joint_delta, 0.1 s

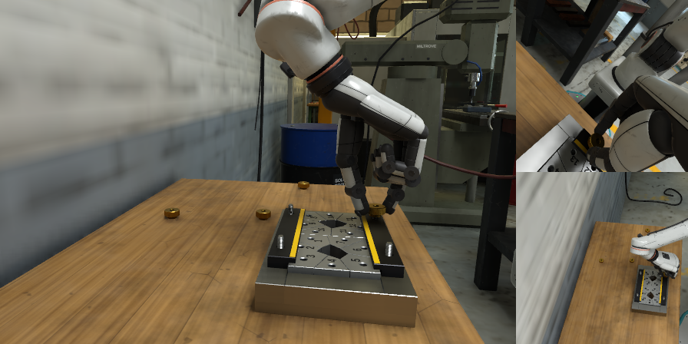R joints -8 16 103 -48 124 131, 438 13 77, -3 -1 -100, -97 -25 3, 9, tips 21 46 177, 25 88 179, 9 63 99, -14 58 89, -30 58 80. Torso joints 455. Base. Camera 520 618 243, 16 -97 -20, -99 -16 1

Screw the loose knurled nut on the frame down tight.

R500500499499500500491t504501499i497499499m500500500r500500500l500500500 B500500500
